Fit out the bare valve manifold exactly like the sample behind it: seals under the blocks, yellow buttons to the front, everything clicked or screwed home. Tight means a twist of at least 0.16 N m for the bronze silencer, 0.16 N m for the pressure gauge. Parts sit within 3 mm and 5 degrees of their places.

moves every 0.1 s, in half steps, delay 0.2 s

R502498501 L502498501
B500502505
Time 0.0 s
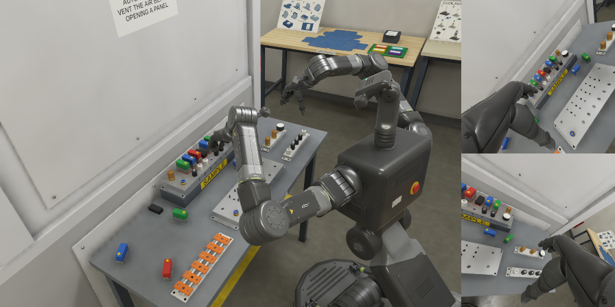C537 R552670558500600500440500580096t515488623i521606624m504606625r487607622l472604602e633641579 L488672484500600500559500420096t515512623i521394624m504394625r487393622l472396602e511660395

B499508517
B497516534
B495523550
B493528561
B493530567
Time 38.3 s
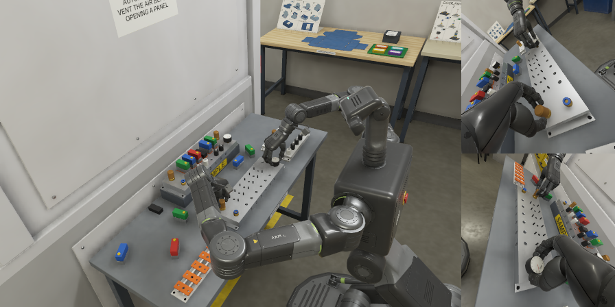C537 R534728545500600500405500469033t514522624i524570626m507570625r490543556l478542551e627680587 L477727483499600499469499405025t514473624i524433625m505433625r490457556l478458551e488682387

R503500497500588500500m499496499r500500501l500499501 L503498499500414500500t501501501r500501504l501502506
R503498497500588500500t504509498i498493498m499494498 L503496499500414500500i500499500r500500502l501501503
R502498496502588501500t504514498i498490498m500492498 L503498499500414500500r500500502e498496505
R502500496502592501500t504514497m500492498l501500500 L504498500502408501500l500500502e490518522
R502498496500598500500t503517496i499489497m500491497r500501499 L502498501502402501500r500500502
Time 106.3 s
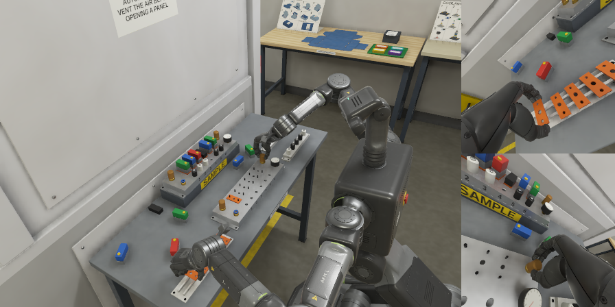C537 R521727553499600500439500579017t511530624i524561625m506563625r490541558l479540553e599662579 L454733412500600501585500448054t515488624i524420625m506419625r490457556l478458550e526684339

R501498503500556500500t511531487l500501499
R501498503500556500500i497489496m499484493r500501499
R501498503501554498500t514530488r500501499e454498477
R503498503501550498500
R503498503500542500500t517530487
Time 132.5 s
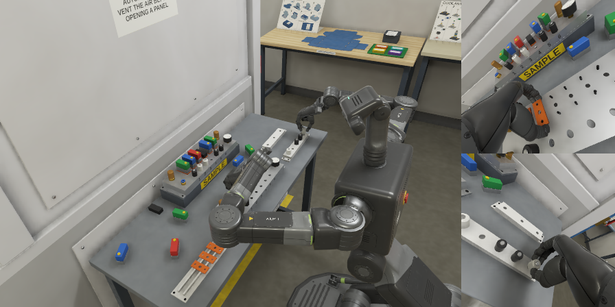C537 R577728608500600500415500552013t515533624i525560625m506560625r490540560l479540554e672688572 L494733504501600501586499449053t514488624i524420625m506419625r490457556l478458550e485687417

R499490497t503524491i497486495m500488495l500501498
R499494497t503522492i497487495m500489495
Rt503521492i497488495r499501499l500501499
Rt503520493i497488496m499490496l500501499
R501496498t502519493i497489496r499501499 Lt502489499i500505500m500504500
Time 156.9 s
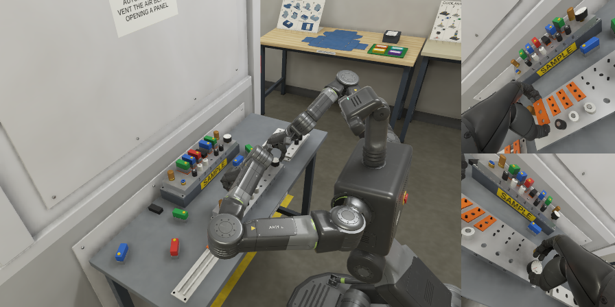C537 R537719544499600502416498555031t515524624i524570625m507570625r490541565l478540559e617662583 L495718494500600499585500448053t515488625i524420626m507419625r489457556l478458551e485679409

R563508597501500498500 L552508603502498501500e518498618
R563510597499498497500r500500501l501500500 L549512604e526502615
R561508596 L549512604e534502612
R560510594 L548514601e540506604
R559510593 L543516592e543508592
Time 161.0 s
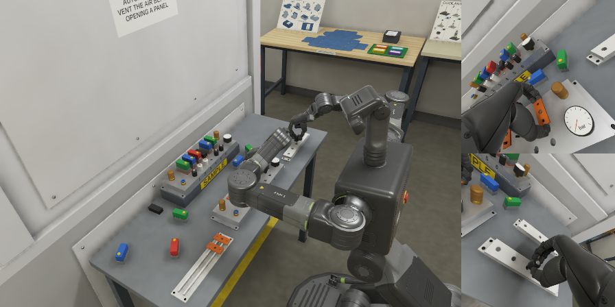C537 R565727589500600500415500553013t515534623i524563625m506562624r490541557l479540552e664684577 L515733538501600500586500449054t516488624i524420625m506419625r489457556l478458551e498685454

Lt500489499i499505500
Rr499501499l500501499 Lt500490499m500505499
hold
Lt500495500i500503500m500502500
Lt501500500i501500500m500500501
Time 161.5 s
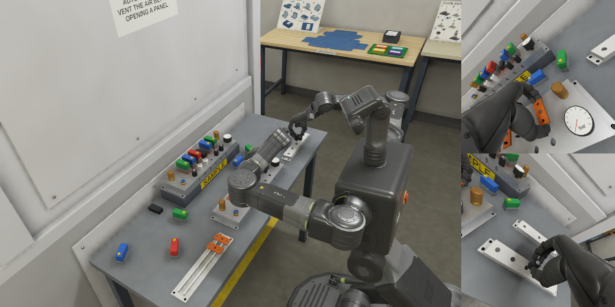C537 R565726589500600500415500553013t515534623i524563625m506562624r490542556l478542551e664684577 L515732538501600500586500449054t516488624i524419625m506419625r489457556l478458551e498685454

Lt500501500i500499500m500499500
Lt500501500i500498500m500498500
Lt500502500i500498500m500497500
Lt500503500i500497500m500497500
Lt500504500i500495500m500494500r500500503l501502502
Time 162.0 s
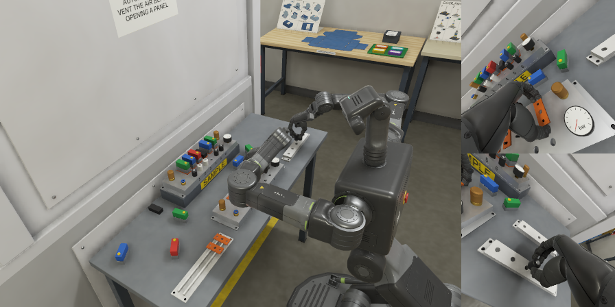C537 R565726589500600500415500553013t515534623i524563625m506562624r490542556l478542551e664684577 L515732538501600500586500449058t516490624i524417625m506418625r489457556l478458551e498685454

Lt499503500m500494500r500501504l501502503
Lm500494500r500502507l501502506
hold
Lm500499500r500499503
L501496498m500502500r500500502l500500502
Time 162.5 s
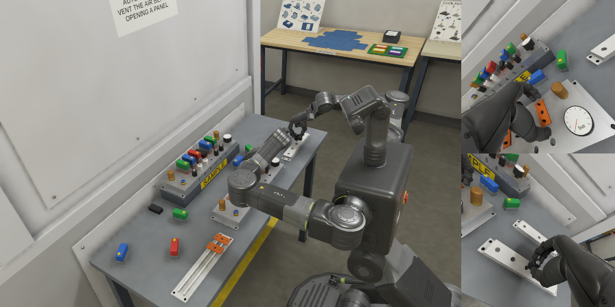C537 R565726589500600500415500553013t515534623i524563625m506562624r490542556l478542551e664684577 L515733538501600500586500449067t515494624i524413625m506410625r490459563l479461556e498685454

Lr500500502l500500502
L501494498r500501503
R496494489t503519493i497487495r500501500 L500488496r500500501
R487490474 L500478496r500501501
R472484452 L499466488t500503500i500497500m500498500
R459478431500502500500 L496460474
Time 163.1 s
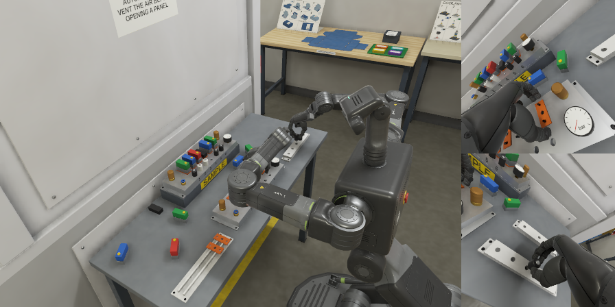C537 R564726588500600500415500553013t515534623i524563625m506562624r490543556l478542551e663683578 L515731538501600500586499449067t515494624i524413625m506412625r490459566l478461559e498684454

R449472415501502503500 L492464446
R445470409501502503500t503521492i498486495m500492497e426456523 L486478416t500501500e466486436
R444470406501502503500t503524490i498484494m500490496e414448520 L480492394e460492415
R445468409t504527488i497483494m499488495e406444514 L479498387
R445470409t504528487i497482493m499488494e397448508 L478498384
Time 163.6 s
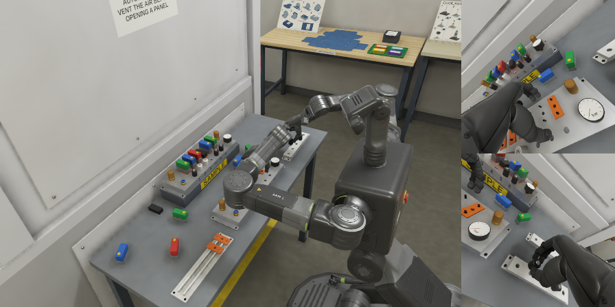C537 R553721570499600501416499554013t516534623i524563625m506562624r490543556l478542551e647673583 L513724526500600501586500449072t515497624i524410625m506410625r490460566l478461559e491681442

R447472410499502502500e394450500 L476498388
R447480410t503525489i498483493m500490495e388452490 L472500388
R447486410501502503500t502520492i498485495m500492497r500500499e388454484 L468498388498502499500
R449498415501502503500t502523490i498484494m500491496e388462475 L465496389
R453510421501502503500t502518493i498486495m501493497e396470472 L463496388
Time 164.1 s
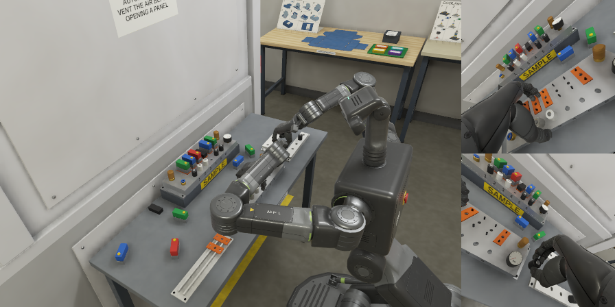C537 R539715548498600501417498555013t516535623i523563625m505561624r490543556l478542551e620661583 L506724498500600501586500449072t515497624i524410625m506410625r490460566l478461559e485681414

R462524434t502520492m501492497e409490474 L461496392
R471540447t502519493m500493497e422506478 L456498394
R479544464 L449500400
R490540484 L446506403
R499528497 L441514407
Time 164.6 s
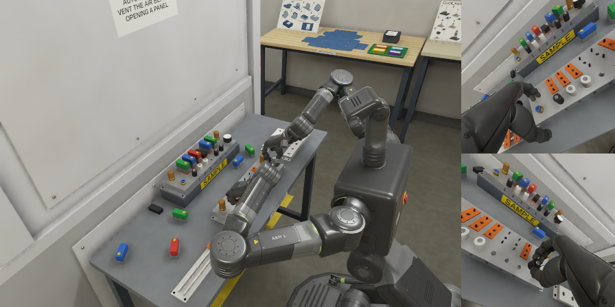C537 R528721531497600502417497556013t516534623i523563625m506561624r490543555l478542551e598658577 L495724470501600500585500448072t515497624i524410625m506410625r490460566l478461559e491683379

L437520412500502500500
R504502502 L433524416
L433524421
L444518435499500502500
L461512456
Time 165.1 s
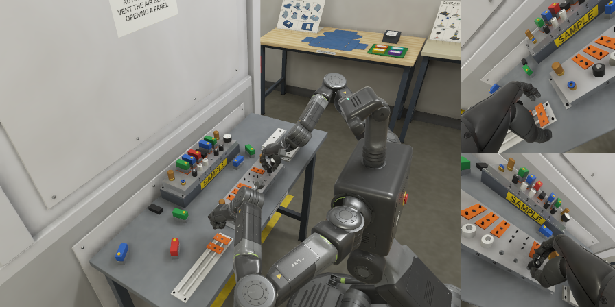C537 R527726530497600501417496556014t516534623i523563625m506561624r490543555l478542551e596661577 L479729448501600500585499447072t515497624i524410625m506410625r490460566l478461559e507686354

L479506475
Rt501519493
L501498498
hold
hold
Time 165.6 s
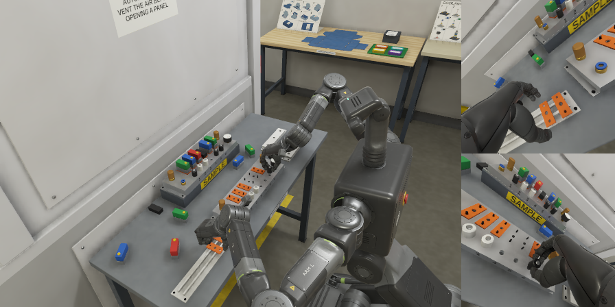C537 R527726530497600501417496556014t516534623i523563625m506561624r490543555l478542551e596661577 L472732439500600500585500447072t515497624i524410625m506410625r490460566l478461559e512686349

hold
hold
R505498504 L505496504
hold
L505498504
L503498503
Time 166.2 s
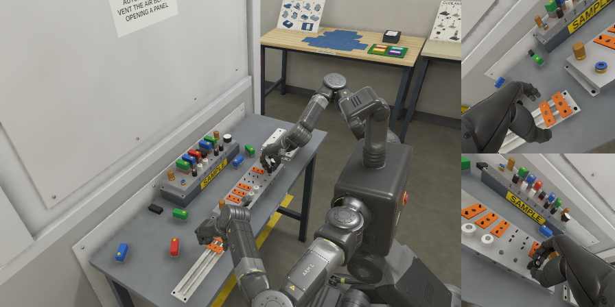C537 R528726530497600502417496556013t515534623i523563625m506561624r490543555l478542551e597661578 L472732440500600500585500447072t515497624i524410625m506410625r490460566l478461559e512686350

hold
hold
R503502499 L502504501
R503508499 L502514501
R503510499 L502524501
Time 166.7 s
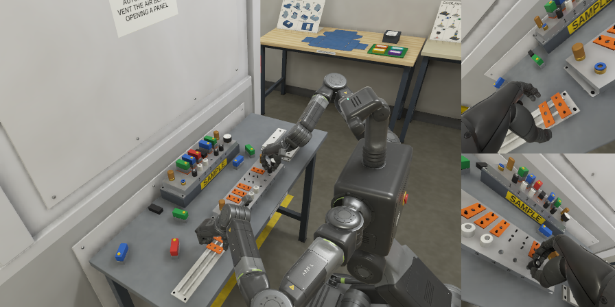C537 R528726530497600501417496556013t515534623i523563625m506561624r490543555l478542551e597661578 L472732440500600500585500447072t515497624i524410625m506410625r490460566l478461559e511686350

R502510501 L502526501t500496500i500503500m500503500
R502512501 L502522501t500494500i500508500m500505500
R502516501t500519493 L502516501i500506500
R504518502 L502508501t500495500i500505500m500505500
R502516501 Lt500495500i500504500m500505500
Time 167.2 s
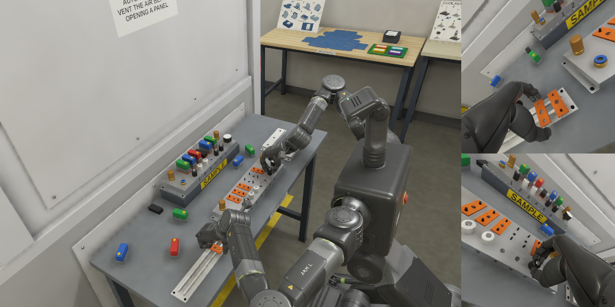C537 R528730530497600502417496556014t515534623i523563625m506561624r490543555l478542551e595663578 L472738440501600500585500447062t515492624i524416625m506414625r490460566l478461559e511687350

R504516502t502520492m500492496 Lt500495500m500505500
R504520502t502524491i498485495m500490496 Lm500502500
R504522502t503527489i498484494m500489496 Lt500492500i499504500m500503500r500499498l501500499
R504524502t503528488i498483494m500488495e493504497 L501496503t501486499i499506500m500505499r500500497l501500497
Rt505529487i498485495e490504498 L499492502t501487499
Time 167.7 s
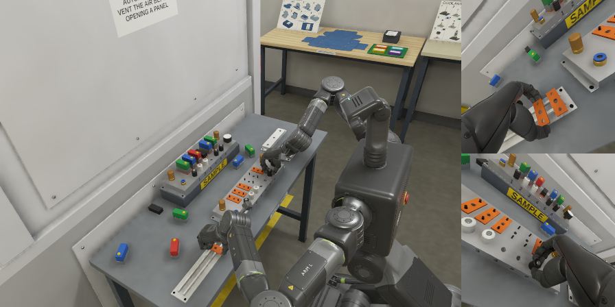C537 R527731530495600502417495556013t514534623i523562625m505561623r490543555l478542551e595664578 L472738440500600500585500447055t515489624i524419625m506418626r490460566l478461559e511687350

L498486504t501486498i500508499m500507498r500500497
R502514501 L498480504r500500497l501499498
R502506501 L498474504l501499498
R502496501 L499478502m500506499r500500497l500500498
R502490501 L501482503l500500498
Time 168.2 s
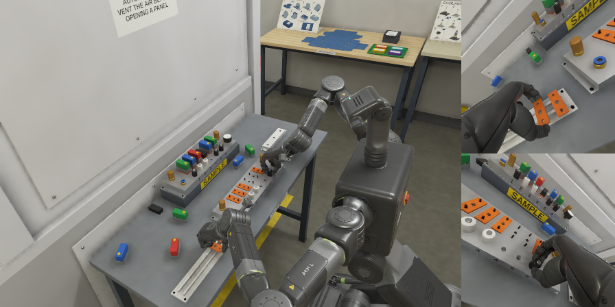C537 R528731530496600502417495556013t514535623i524563625m506562624r490543555l478542551e595663578 L472735440500600500585500447053t515488624i524420625m506419625r490460561l479460555e511686350

R502490501
Rt504526489i498485495m500489495 Lt501488499i499506499r500499497l500499498
Rt504529487i498484494m500487494 L503496499m500505499
hold
Ri497484494 Lr500499499l500499499
